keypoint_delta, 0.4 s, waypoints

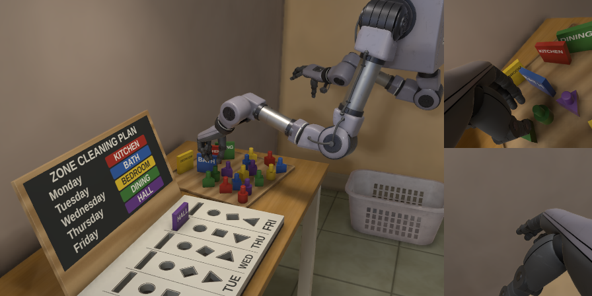R 345 533 1984, -19 73 65, -69 -57 45, 96, tips 15 -12 123, 26 105 124, 5 106 125, -16 106 122, -40 102 103. L -25 649 1485, 0 100 0, 74 0 -67, 25, tips 15 -27 124, 22 -67 126, 5 -67 125, -11 -40 66, -27 -37 59. Base. Camera 745, 0 38 92, 100 0 0

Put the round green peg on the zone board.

R500500500500500499500500499 L506506519502500496496500503t500500500i500500500r500500500l500500500 B500500500
